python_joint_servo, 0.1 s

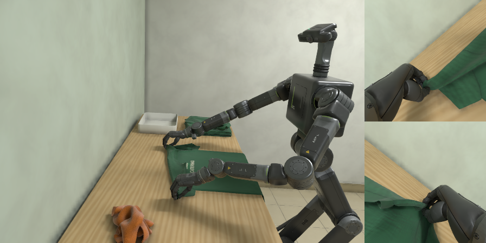R joints 53 26 -71 38 -38 -7 109, 713 -288 29, 50 3 -87, 86 6 50, 0, tips 11 44 122, 21 56 125, 4 59 126, -12 57 121, -28 58 109. L joints 35 36 -50 75 14 -33 44, 610 254 28, 30 -2 -95, -95 7 -30, 1, tips 15 -41 123, 21 -58 126, 4 -57 125, -12 -57 122, -27 -59 109. Torso joints 378. Base. Camera 579 1293 678, 3 -96 -29, -100 -4 5
right.servo_j([0.926, 0.452, -1.244, 0.657, -0.661, -0.123, 1.901])
right.gripper.move(0.000)
right.move_thumb(0.011, 0.044, 0.122)
right.move_index(0.021, 0.056, 0.125)
right.move_middle(0.004, 0.059, 0.126)
right.move_ring(-0.012, 0.057, 0.121)
right.move_little(-0.028, 0.058, 0.109)
left.servo_j([0.619, 0.624, -0.866, 1.315, 0.251, -0.584, 0.763])
left.gripper.move(0.001)
left.move_thumb(0.015, -0.041, 0.123)
left.move_index(0.021, -0.058, 0.126)
left.move_middle(0.004, -0.057, 0.125)
left.move_ring(-0.012, -0.057, 0.122)
left.move_little(-0.027, -0.059, 0.109)
torso.move(0.378)
base.move(0.000, 0.000, 0.000)

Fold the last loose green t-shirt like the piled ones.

right.servo_j([0.924, 0.447, -1.233, 0.651, -0.671, -0.119, 1.901])
right.gripper.move(0.014)
right.move_thumb(0.018, 0.028, 0.126)
right.move_index(0.021, 0.061, 0.125)
right.move_middle(0.005, 0.058, 0.124)
right.move_ring(-0.012, 0.060, 0.121)
right.move_little(-0.028, 0.061, 0.109)
left.servo_j([0.620, 0.624, -0.866, 1.312, 0.252, -0.584, 0.763])
left.gripper.move(0.012)
left.move_thumb(0.015, -0.030, 0.125)
left.move_index(0.021, -0.059, 0.125)
left.move_middle(0.004, -0.060, 0.125)
left.move_ring(-0.012, -0.060, 0.122)
left.move_little(-0.027, -0.062, 0.109)
